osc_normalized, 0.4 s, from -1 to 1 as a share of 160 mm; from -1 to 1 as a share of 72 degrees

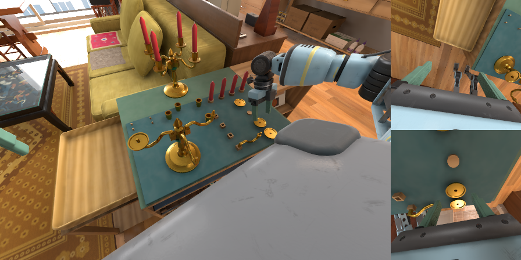R 401 -510 71, -40 0 -92, 1 -100 -1, 71. L 473 224 306, 0 0 -100, 0 -100 0, 110. Base. Head -32 54. Camera 196 -39 534, 50 -31 -81, -53 -85 0

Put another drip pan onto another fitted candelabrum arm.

[-0.007, -0.009, -0.068, 0.000, 0.000, 0.000, -0.30, 0.000, 0.000, 0.000, 0.000, 0.000, 0.000, -1.00, 0.000, 0.000, 0.000, 0.000, 0.000]
